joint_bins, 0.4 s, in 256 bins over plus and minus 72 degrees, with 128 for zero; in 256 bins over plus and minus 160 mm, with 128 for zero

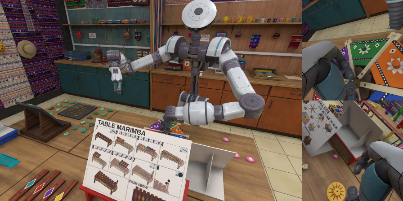R joints 60 48 -37 107 75 -80 -6, 666 -199 1148, 0 0 -100, 64 77 0, 18, tips 24 31 133, 25 85 135, 9 54 93. L joints 64 43 -87 107 92 -57 -64, 441 37 823, 0 1 -100, 46 89 0, 0, tips 23 -43 133, 27 -67 136, 9 -56 80. Torso joints 559. Base. Camera 1234 590 1536, -68 -60 -43, -66 75 1

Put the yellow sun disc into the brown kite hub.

120 123 121 118 115 141 126 67 128 124 129 128 132 130 128 128 128 128 128 128 128 128 128 128 0 128 130 128 128 127 128 128 128 127 128 128 128 128
